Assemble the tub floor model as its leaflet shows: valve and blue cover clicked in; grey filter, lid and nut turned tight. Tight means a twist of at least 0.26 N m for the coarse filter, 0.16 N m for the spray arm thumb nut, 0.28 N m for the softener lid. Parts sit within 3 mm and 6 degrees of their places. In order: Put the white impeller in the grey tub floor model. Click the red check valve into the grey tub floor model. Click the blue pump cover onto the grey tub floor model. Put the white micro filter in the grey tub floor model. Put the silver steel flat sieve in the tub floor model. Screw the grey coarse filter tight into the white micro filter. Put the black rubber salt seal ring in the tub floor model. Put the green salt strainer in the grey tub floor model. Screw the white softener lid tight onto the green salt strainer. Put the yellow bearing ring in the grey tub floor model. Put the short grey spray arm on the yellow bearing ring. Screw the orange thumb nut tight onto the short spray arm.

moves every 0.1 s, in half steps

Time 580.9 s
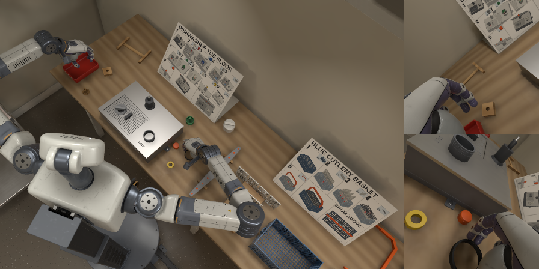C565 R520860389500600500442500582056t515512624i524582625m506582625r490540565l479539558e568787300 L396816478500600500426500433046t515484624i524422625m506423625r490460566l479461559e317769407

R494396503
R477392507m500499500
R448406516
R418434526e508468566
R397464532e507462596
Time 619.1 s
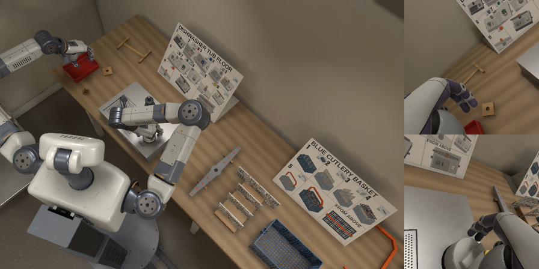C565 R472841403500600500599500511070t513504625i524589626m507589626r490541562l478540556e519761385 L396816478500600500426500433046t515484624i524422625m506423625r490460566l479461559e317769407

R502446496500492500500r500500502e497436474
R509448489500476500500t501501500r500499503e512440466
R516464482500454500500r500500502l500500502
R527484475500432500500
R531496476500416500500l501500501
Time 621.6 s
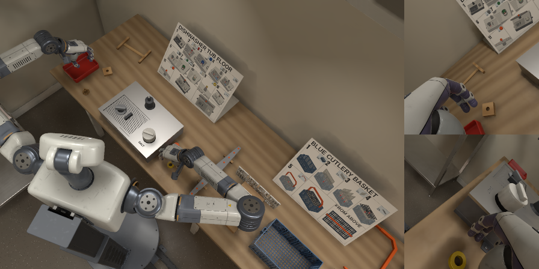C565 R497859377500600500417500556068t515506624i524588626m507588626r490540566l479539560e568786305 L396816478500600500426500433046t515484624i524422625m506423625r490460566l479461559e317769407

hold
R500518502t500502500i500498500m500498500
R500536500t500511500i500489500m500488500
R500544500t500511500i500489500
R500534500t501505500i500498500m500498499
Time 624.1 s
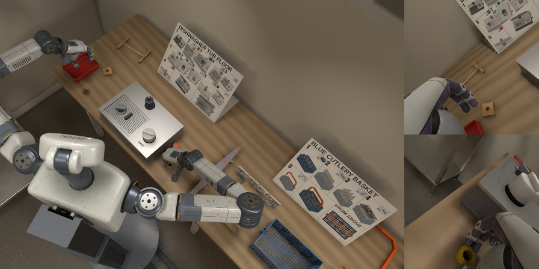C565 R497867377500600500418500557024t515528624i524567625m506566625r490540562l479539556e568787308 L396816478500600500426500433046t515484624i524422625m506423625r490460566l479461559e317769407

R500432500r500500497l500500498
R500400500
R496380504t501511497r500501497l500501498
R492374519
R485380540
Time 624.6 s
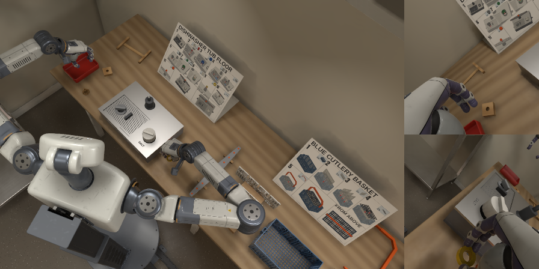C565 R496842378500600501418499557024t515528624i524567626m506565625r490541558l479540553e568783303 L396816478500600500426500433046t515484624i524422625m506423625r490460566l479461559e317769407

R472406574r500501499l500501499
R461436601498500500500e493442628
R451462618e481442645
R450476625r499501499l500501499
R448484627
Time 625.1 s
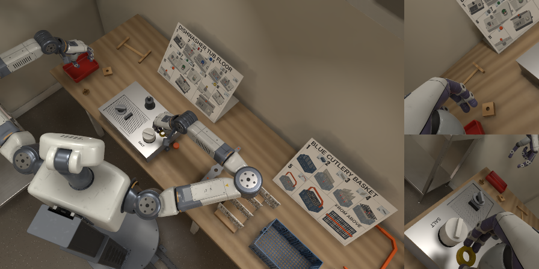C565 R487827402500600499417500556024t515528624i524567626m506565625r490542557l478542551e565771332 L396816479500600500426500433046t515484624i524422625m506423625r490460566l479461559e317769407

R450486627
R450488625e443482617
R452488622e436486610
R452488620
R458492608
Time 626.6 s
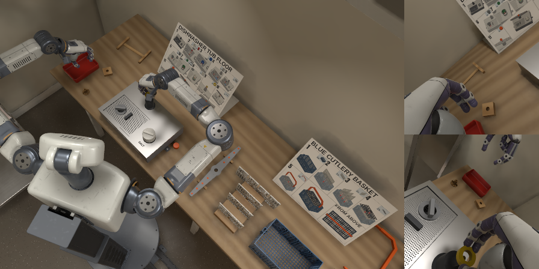C565 R470827446501600500417501556024t515528624i524567626m506565625r490542556l478542551e543771372 L396816478500600500426500433046t515484624i524422625m506423625r490460566l479461559e317769407

R502530502e498510504
R500530500e498510504
R500530500
R500528500
R500524500t499511497i500494498r500501500
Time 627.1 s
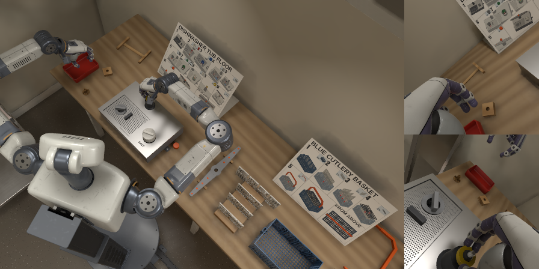C565 R470834446500600500417501556024t515528624i524567626m506565625r490542556l478542551e542773372 L396816478500600500426500433046t515484624i524422625m506423625r490460566l479461559e317769407

R500516500
hold
hold
Rt500506499i499498500m500498500
Rt501500500i499500500m500499500
Rt500498500i500502500m500502500
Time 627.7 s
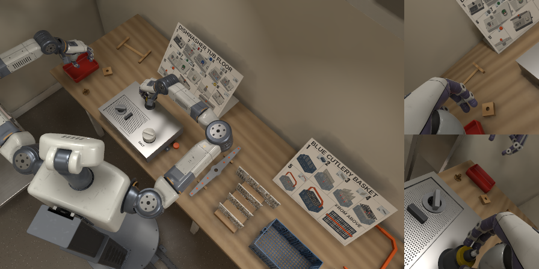C565 R470836446500600500417500556025t514526624i524567625m506566625r490543556l478542551e543774372 L396816478500600500426500433046t515484624i524422625m506423625r490460566l479461559e317769407

Rt500496500i501504500m500504500
Rt500490500i501511500m500512500r500499502l500499501
Rt501482500i500518500m500524500r500500504l501498505
Rt501485500m500521500r500499504l500499503
Rt501492500m500509500l501499505
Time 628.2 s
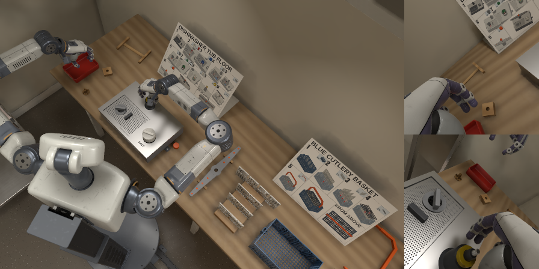C565 R470836446501600500417501556061t515510625i524584625m506587625r490542560l478540554e543774372 L396816478500600500426500433046t515484624i524422625m506423625r490460566l479461559e317769407

Rt500498500m500499500r500497504
Rr500498504l501499504
R500486500
R500460500r500500502
R502436498l500500501
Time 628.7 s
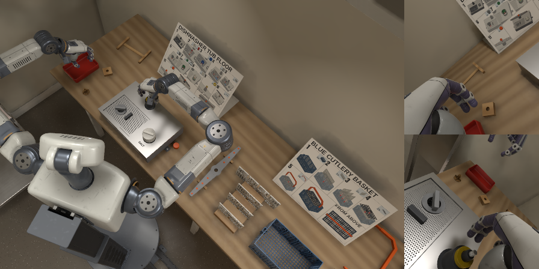C565 R470833446501600500417501556064t515507625i524586625m506586625r490540565l479539559e543773372 L396816478500600500426500433046t515484624i524422625m506423625r490460566l479461559e317769407

R507424493r500500501
R527438473500502500500e522468467
R558468443500504500500e549478436
R587492419498506500500e570494407
R598500408498506500500e572506393
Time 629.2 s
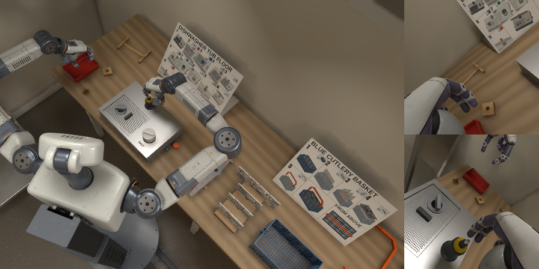C565 R480821436501600500419501558064t515507625i524586625m506586625r490540566l478539560e551768360 L395816479500600500426500433046t515484624i524422625m506423625r490460566l479461559e317769407

R598500408500506500500e567514385
R596500408500506500500e559518380
R594500409498506500500e550522375
R596500408498504500500e540526373
R596500408498504500500
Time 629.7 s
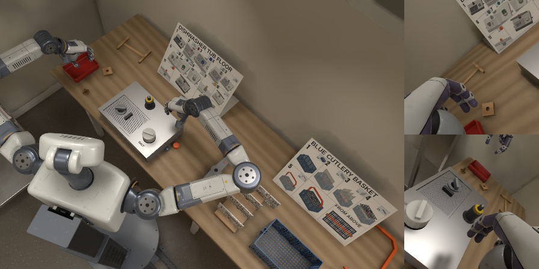C565 R504821413500600500422500563064t515507625i524586625m506586625r490540566l478539560e566772330 L396816478500600500426500433046t515484624i524422625m506423625r490460566l479461559e317769407

R598500408498506500500
R598502408498506500500
R596500408500506500500
R596500408500506500500
R596500410498506498500
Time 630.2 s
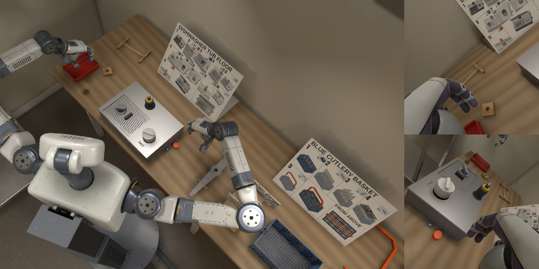C565 R528821390500600501426499567064t515507625i524586625m506586625r490540566l479539560e567782297 L396816478500600500426500433046t515484624i524422625m506423625r490460566l479461559e317769407

R595512413498506498500
R591530415498506500500
R576560429e469532425
R555592449498502500500e476528446
R531612472
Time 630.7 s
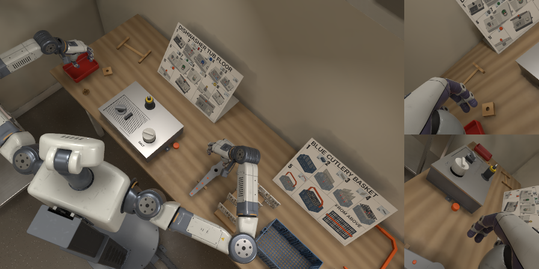C565 R548832371499600500428499570064t515507625i524586625m506586625r490540566l478539560e561791277 L396816478500600500426500433046t515484624i524422625m506423625r490460566l479461559e317769407

R511618489
R504606498
R500584500
R500554500
hold
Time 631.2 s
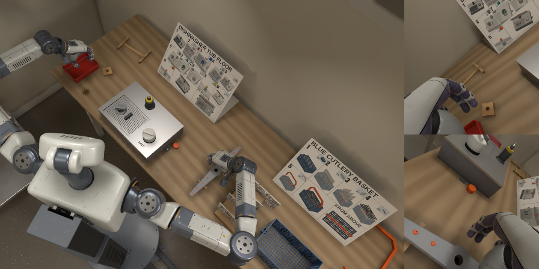C565 R550856370500600499428500570064t515507625i524586625m506586625r490540566l479539560e561790277 L396816478500600500426500433046t515484624i524422625m506423625r490460566l479461559e317769407

R500504500
hold
R500500500
R500504500
R500518500
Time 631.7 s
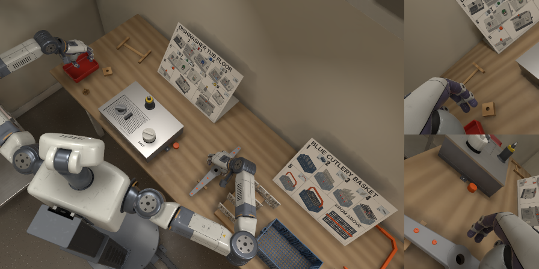C565 R550856370500600500428500570064t515507625i524586625m506586625r490540566l479539560e561790277 L396816478500600500426500433046t515484624i524422625m506423625r490460566l479461559e317769407

R498534500
R498540502
R500534502
R500520500
R500508500
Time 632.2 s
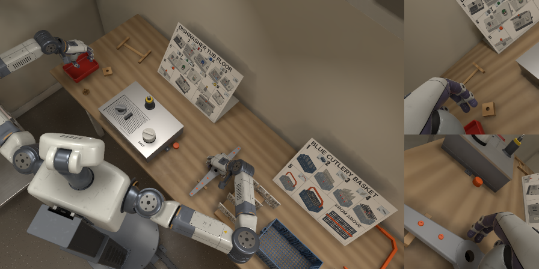C565 R550864370500600500428500570064t515507625i524586625m506586625r490540566l479539560e562790280 L396816478500600500426500433046t515484624i524422625m506423625r490460566l479461559e317769407

hold
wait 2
Rt500504500i500494500m500495500
hold
Rt500504500i500494500m500495500
Rt500504500i500495500m500495500
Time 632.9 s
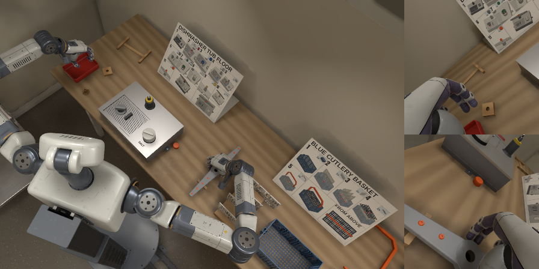C565 R550864370500600500428500570055t515511625i524580625m506581625r490540566l479539560e562790280 L396816478500600500426500433046t515484624i524422625m506423625r490460566l479461559e317769407

Rt500504500i500495500m500495500
Rt500504500i500495500m500495500
Rt500504500i500495500m500495500
Rt500504500i500496500m500495500
Rt500501500i499500500m500500501
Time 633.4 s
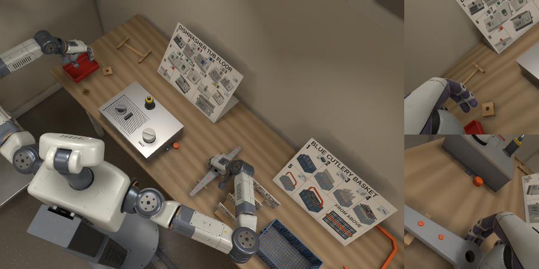C565 R550864370500600500428500570045t515515625i524574625m506575626r490540566l478539560e562790280 L396816478500600500426500433046t515484624i524422625m506423625r490460566l479461559e317769407

Rt501509499i499497500m500498499r500501499l500500499
Rt501518497i499493499m500494498r500500497l501500497
Rt501523496i499490498m500490497r500500497
Rt501521496i499489498r500500497l501501497
Rt502522495i499487497m500488496r500500497
R500482500r500500497l500500498
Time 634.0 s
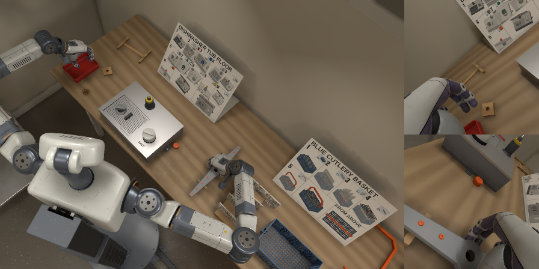C565 R550864370500600500428500570041t515517624i524573625m507574625r490540561l479540555e562790280 L396816478500600500426500433046t515484624i524422625m506423625r490460566l479461559e317769407

R500452500m499488497r500500497l500500498
R500418500
R498398500i498488498r500501498l500501498e490510479
R495388505500502500500
R487386512500506500500
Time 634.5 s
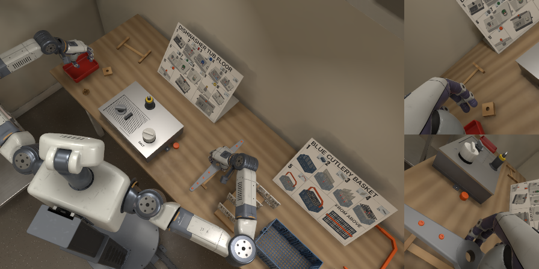C565 R549841371500600500429500570041t515517624i524573625m506573625r490541558l478541553e560791275 L396816478500600500426500433046t515484624i524422625m506423625r490460566l479461559e317769407

R473400527500516500500r500501499l500501498
R451418546498528500500
R433442564498538500500
R422468575500542500500t501523495r499501499
R415486580502546500500
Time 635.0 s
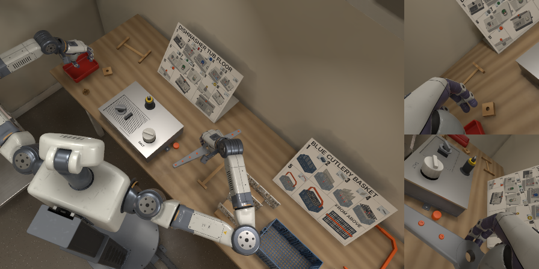C565 R535826385501600499451501587041t515517624i524573625m506573625r490542556l478542551e564787284 L396816478500600500426500433046t515484624i524422625m506423625r490460566l479461559e317769407

R415492580502548500500
R415494580502548502500
R413496581502550502500e516454623
R413496581500548502500
R415494580500548500500
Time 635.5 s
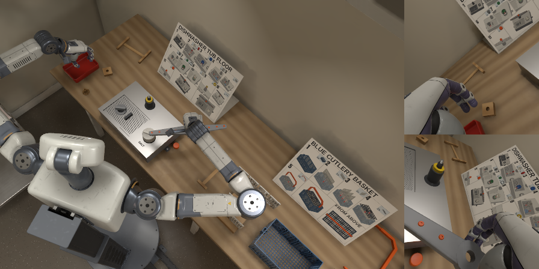C565 R513825405500600499491501600041t515517624i524573625m506574625r490542556l478542551e568777311 L396816478500600500426500433046t515484624i524422625m506423625r490460566l479461559e317769407

R413494583500550500500
R415494582502550500500
R415494580502548500500e436456662
R415494580502548500500e421460654
R415494580502548500500e406466644
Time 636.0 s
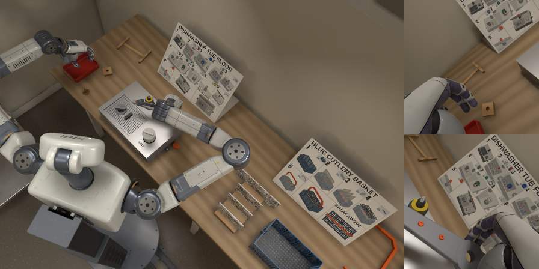C565 R492823425500600500533500595041t515517624i524573625m506574625r490542556l478542551e556766352 L396816478500600500426500433046t515484624i524422625m506423625r490460566l479461559e317769407

R413494581500548500500e397476633
R414496578500548500500e387482620
R416496578500548500500e383490604
R427502567502542500500e393500583
R447514548502530500500e418510558
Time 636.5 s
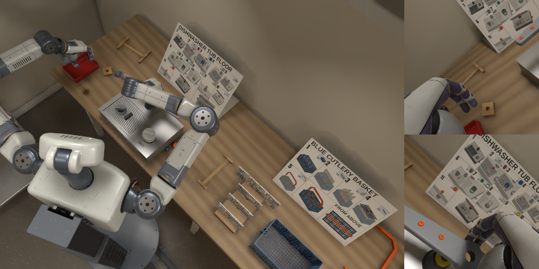C565 R472823443500600500566500575041t515517624i524573625m506574625r490542556l478542551e528763381 L395816479500600500426500433046t515484624i524422625m506423625r490460566l479461559e317769407

R469518528502518500500
R489512511
hold
R502498500
hold
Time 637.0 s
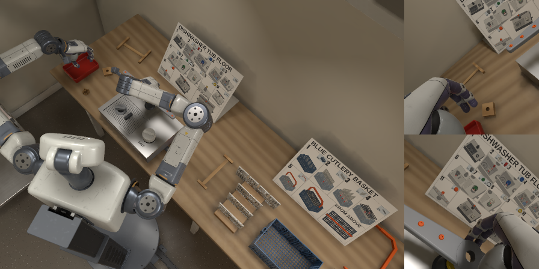C565 R469825446500600500570500571041t515517624i524573625m506574625r490542556l478542551e522764385 L396816478500600500426500433046t515484624i524422625m506423625r490460566l479461559e317769407

R500500500
R500510498
R502522498
R502530498
R500532498
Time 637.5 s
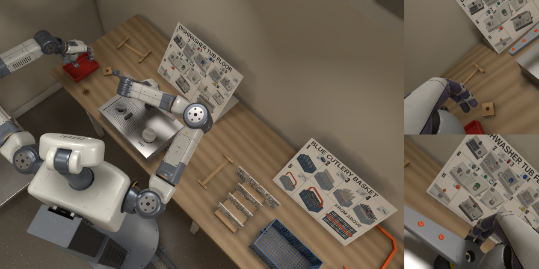C565 R469830446500600500570500571041t515517624i524573625m506574625r490542556l478542551e522766385 L396816478500600500426500433046t515484624i524422625m506423625r490460566l479461559e317769407

R500530500
R500524500
R500514500
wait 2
Rt501517497i499491498m500491497r500501500
Rt500506499i500497499m500497499r500501500
Rt500499500i500501500m500501500r500499500
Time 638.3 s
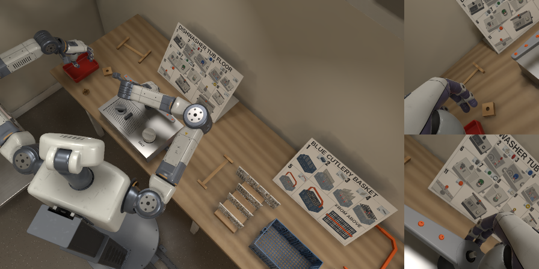C565 R469834446500600500570500571043t514516624i524574625m506574625r490543556l478542551e522769386 L396816478500600500426500433046t515484624i524422625m506423625r490460566l479461559e317769407

Rt500497500i500503500m500503500r500499500
Rt500496500i500505500m500505500
Rt500491500i500511500m500510500r500500503l500498504
Rt500495500i500508500m500508500r500499504l500499503
Rr500499507l501498505
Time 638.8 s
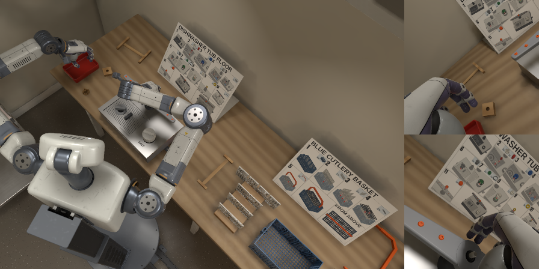C565 R469834446500600500570500571061t514508624i524584625m506584625r490541560l478540554e522769386 L396816478500600500426500433046t515484624i524422625m506423625r490460566l479461559e317769407

R500498500l501500503
R500484500t501501500r500499504l500500503
R500466500r500500502l500500502
R500460500r500500502e499476494
R500464500l501500501e499476494
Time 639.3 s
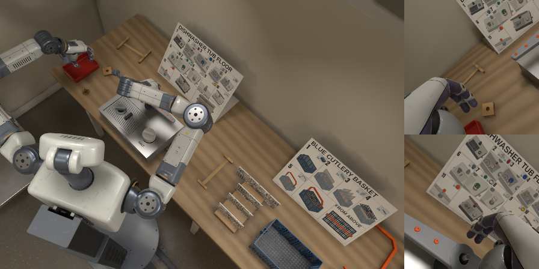C565 R469828446500600500570500571061t515509624i524584625m506585625r490540566l478540558e522767385 L396816478500600500426500433046t515484624i524422625m506423625r490460566l479461559e317769407

R500478500l501500501
hold
Rl500499501
hold
hold
R514490482t500505500i499495500m501495500
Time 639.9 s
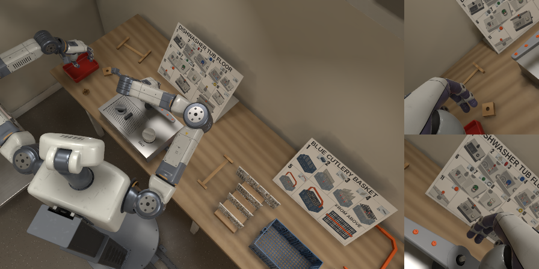C565 R469826445500600500570500571060t515509624i524584625m506585625r490540566l478539559e522765385 L396816478500600500426500433046t515484624i524422625m506423625r490460566l479461559e317769407

R530484460
R549484434t500505500i500495500m500495500
R563494416t500504500i500495500m500495500e572488443
R570498405t500504500m500495500e579490432
R573500401t500501500i500499500m500499500e582494422
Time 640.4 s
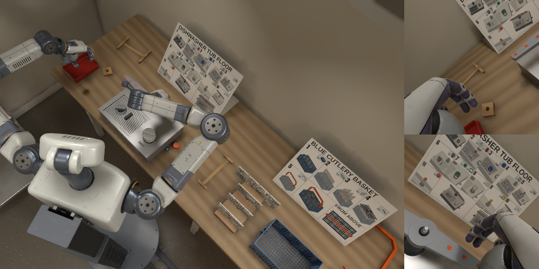C565 R483823427500600501570499571044t515517624i524576625m506576625r490540566l478539559e537762374 L396816478500600500426500433046t515484624i524422625m506423625r490460566l479461559e317769407

R575502399t500508499i500496499m500496499r500500499l501500499e581498414
R573508401t500503500i500498500m500498500r500500499l501500500
R570526405t500510499i500494500m500494499r500500498l500501498
R563552416t500497500i500501500m500501500r500500501l500500501
R545586440r500500501l500500501
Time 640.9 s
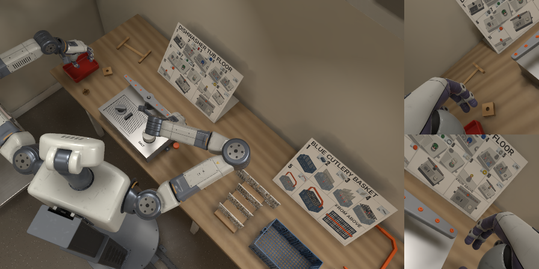C565 R501830404500600501570499571036t515522624i524573625m506573625r490540566l479539559e556766352 L396816478500600500426500433046t515484624i524422625m506423625r490460566l479461559e317769407

R524608467e522558485
R509612487e505554511
R502606496
R500586500
R500566500
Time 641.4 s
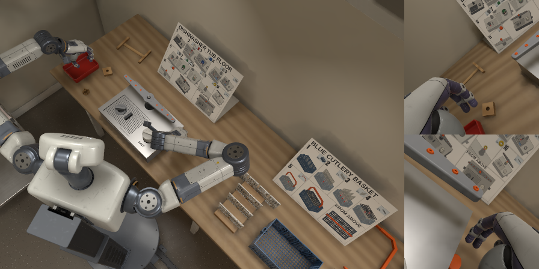C565 R503855401500600500570500571042t515518624i524575625m506575625r490540566l479539559e558780353 L396816478500600500426500433046t515484624i524422625m506423625r490460566l479461559e317769407

R500536500500500500500
hold
R500500500
hold
hold
R500518500
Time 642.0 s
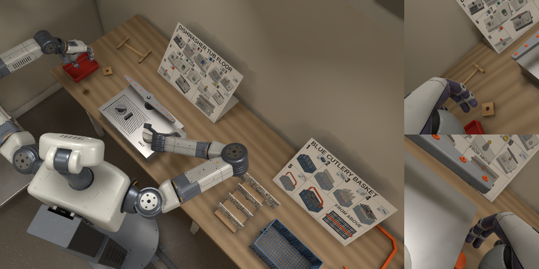C565 R503858401500600500570500571042t515518624i524575625m506575625r490540566l479539559e558783354 L396816478500600500426500433046t515484624i524422625m506423625r490460566l479461559e317769407

R500536500e493516511
R498542500
R498534500
R500520500
hold
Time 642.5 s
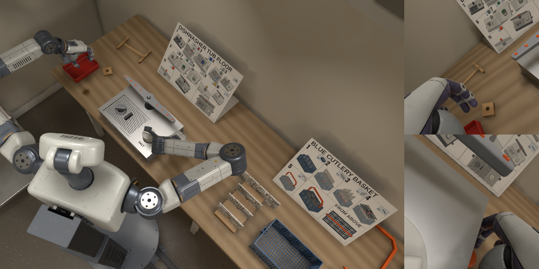C565 R502866401500600500570500571042t515518624i524575625m506575625r490540566l479539559e557787355 L396816478500600500426500433046t515484624i524422625m506423625r490460566l479461559e317769407

hold
hold
R500500500t500505500i500496500m500496500
hold
Ri500496500m500496500
Rt500503500i500496500m500496500
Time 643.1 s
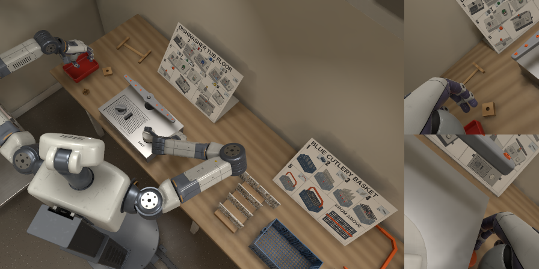C565 R502867401500600500570500571033t515523624i524571625m506571625r490540566l479539559e557787355 L396816478500600500426500433046t515484624i524422625m506423625r490460566l479461559e317769407

Rt500503500m500496500
Ri500496500m500496500
Rt499503500i500496500m500496500
Rt499503500i500496500m500496500
Rt500499500i500496500m500501500
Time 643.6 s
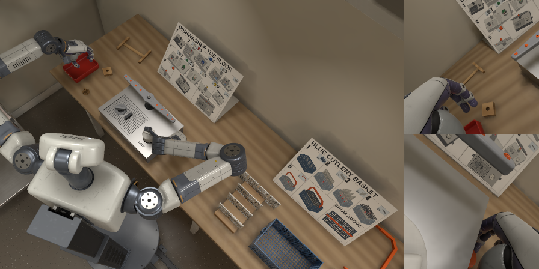C565 R502867401500600500570500571026t515525624i524565625m506566625r490540566l479539559e557787355 L396816478500600500426500433046t515484624i524422625m506423625r490460566l479461559e317769407

Rt500504500i500499500m500499500
Rt501512497i499497499m500495498r500500498l500500498
Rt502516496i499495498m500493497r500500497l501500497
Rt501513496r500500497
Rt501513497i499493498m499492498r500500497l501501497
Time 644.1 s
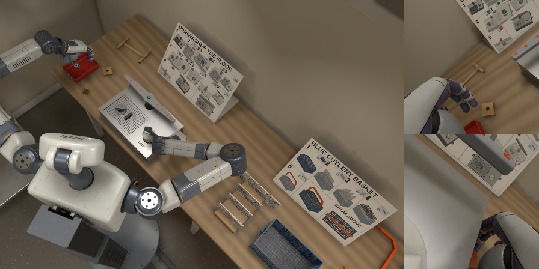C565 R502867401500600500570500571023t515527624i524565625m507565625r490540563l479539557e557787355 L396816478500600500426500433046t515484624i524422625m506423625r490460566l479461559e317769407

R500482500r500500497
R500452500r500500497l500500498
R500414500t501514497r500500497l500500498e504448485
R500386500e507432477
R498370502500496500500t501515496r500501497l500501498e506426469
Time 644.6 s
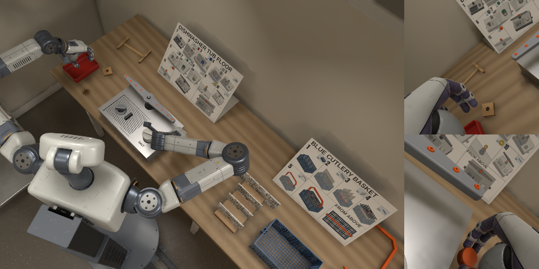C565 R503851401500600500570500571022t515527624i523564625m506564625r490540559l479540553e558778352 L396816478500600500426500433046t515484624i524422625m506423625r490460566l479461559e317769407

R495366507498486500500t501517495i499492498m500492497e508426461
R488380516498464500500t501519494m500491496
R477408529500434500500t501519494i499491498r500501499l500501499
R472444539500414500500
R471468544500406500500r500501499e517504456
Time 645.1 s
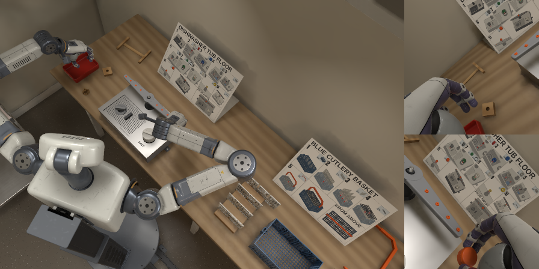C565 R498825406500600500536500593022t515528624i524564625m506564625r490542557l478541551e561767341 L396816478500600500426500433046t515484624i524422625m506423625r490460566l479461559e317769407

R473484543500406500500e512510468
R471492544500406502500e510516483
R469498544500406502500e504516502
R471500544500408502500e496514521
R471500544500408502500e490516537
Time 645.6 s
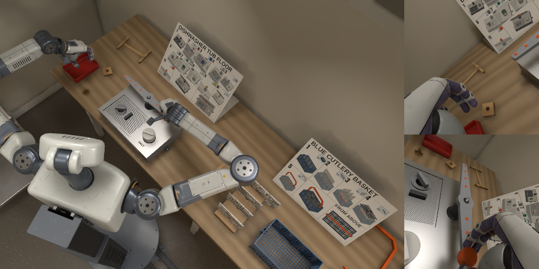C565 R491823416501600499457501590022t515528624i524564625m506565625r490542556l478542551e562769339 L396816478500600500426500433046t515484624i524422625m506423625r490460566l479461559e317769407

R471500544500408502500
R471500544500408502500
R471502544500408502500
R469500544500406502500
R469500542500404502500e439528600
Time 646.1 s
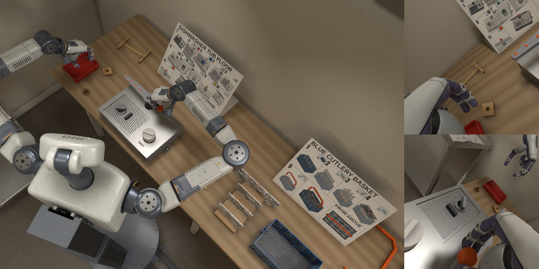C565 R483822427500600499405501532022t515528624i524564625m506565625r490542556l478542551e555777357 L396816478500600500426500433046t515484624i524422625m506423625r490460566l479461559e317769407

R469498542500404500500e425518601
R469498542502404500500e410514605
R467498544502404500500e395506601
R467498544500404500500
R469498542500406498500
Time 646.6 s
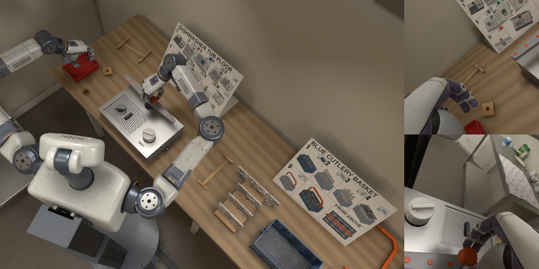C565 R475821438499600500413499451022t515528624i524564625m506565625r490542556l478542551e532780382 L396816478500600500426500433046t515484624i524422625m506423625r490460566l479461559e317769407

R470498540500410498500
R474502535502422498500e368484558
R479514527502438498500e390480539
R490518519502458496500e418476522
Re459482509
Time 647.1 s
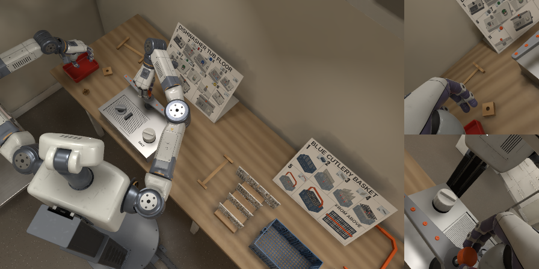C565 R469824446499600499456499410022t515528624i524564625m506565625r490542556l478542551e503778395 L395816478500600500426500433046t515484624i524422625m506423625r490460566l479461559e317769407

R502504504502494498500
hold
hold
R500510498
R500520496
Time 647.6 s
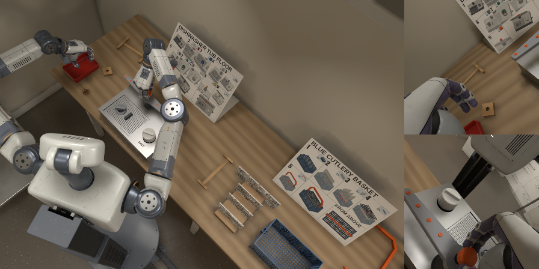C565 R469824446500600500459500409022t515528624i524564625m506565625r490542556l478542551e501777395 L396816478500600500426500433046t515484624i524422625m506423625r490460566l479461559e317769407

R502526498
R502522500
R500516500
hold
hold
